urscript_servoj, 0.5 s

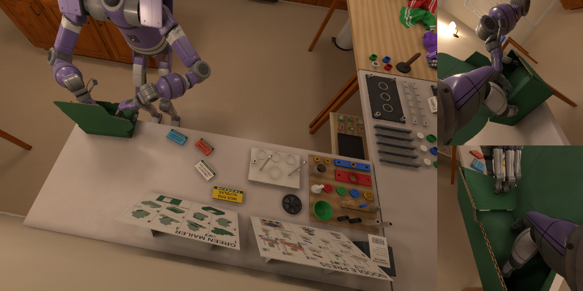R joints 62 33 -45 110 43 -70 9, 500 -52 835, 3 2 -100, 73 69 3, 96, tips 15 -12 123, 21 106 124, 4 106 125, -13 106 121. L joints 63 48 -39 112 81 -59 -52, 489 97 891, 33 -16 -93, -4 98 -19, 31, tips 14 -25 124, 21 -72 126, 4 -69 126, -13 -70 122. Torso joints 406. Base. Camera 987 593 1826, -42 -2 -91, -16 99 5
servoj([1.0895, 0.5745, -0.7920, 1.9262, 0.7457, -1.2187, 0.1500]) # right
rq_move(0) # right
set_thumb([0.015, -0.012, 0.123]) # right
set_index([0.021, 0.106, 0.124]) # right
set_middle([0.004, 0.106, 0.125]) # right
set_ring([-0.013, 0.106, 0.121]) # right
servoj([1.0952, 0.8335, -0.6844, 1.9524, 1.4203, -1.0227, -0.9019]) # left
rq_move(173) # left
set_thumb([0.014, -0.025, 0.124]) # left
set_index([0.021, -0.072, 0.126]) # left
set_middle([0.004, -0.069, 0.126]) # left
set_ring([-0.013, -0.070, 0.122]) # left
set_torso([0.406])
set_base([0.000, 0.000, 0.0000])

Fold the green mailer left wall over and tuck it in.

servoj([1.0829, 0.5700, -0.8047, 1.8950, 0.7565, -1.2098, 0.1287]) # right
rq_move(20) # right
set_thumb([0.012, -0.007, 0.123]) # right
set_middle([0.006, 0.102, 0.127]) # right
servoj([1.1089, 0.7863, -0.7553, 1.8920, 1.3144, -1.0675, -0.8429]) # left
set_thumb([0.015, -0.025, 0.124]) # left
set_index([0.021, -0.071, 0.125]) # left
set_ring([-0.013, -0.071, 0.122]) # left
set_base([0.000, 0.000, 0.0005])
